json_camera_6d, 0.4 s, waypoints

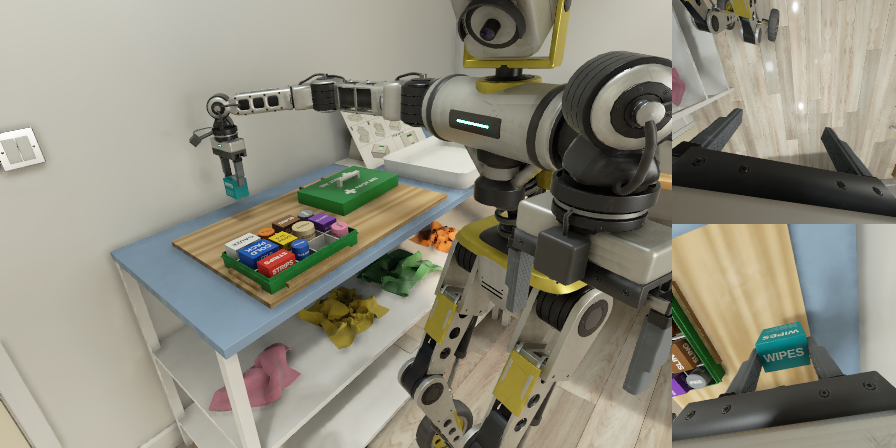R -293 -129 1170, 8 89 44, -68 -27 68, 60. L 216 101 372, 9 89 44, 44 36 -82, 110. Base. Camera 519, -9 -89 -44
{"right": {"position": [-0.293, -0.129, 1.170], "rotation": [-0.730, 0.355, -0.584, -0.678, -0.271, 0.683], "gripper": 0.060}, "left": {"position": [0.216, 0.101, 0.372], "rotation": [0.895, -0.263, 0.361, 0.439, 0.363, -0.822], "gripper": 0.110}, "base": [0.000, 0.000, 0.000]}

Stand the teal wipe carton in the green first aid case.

{"right": {"position": [-0.224, -0.118, 1.096], "rotation": [-0.944, 0.216, -0.249, -0.317, -0.392, 0.864], "gripper": 0.058}, "left": {"position": [0.216, 0.100, 0.372], "rotation": [0.895, -0.263, 0.361, 0.439, 0.363, -0.822], "gripper": 0.110}, "base": [0.000, 0.000, 0.000]}
